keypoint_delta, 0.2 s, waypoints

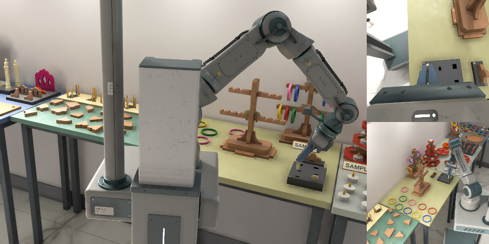R 428 593 1244, -46 87 20, 40 0 92, 4. Base. Camera 692, 1 36 93, 100 -4 0

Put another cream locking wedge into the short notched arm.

R491459533504500504500500496 B500500500
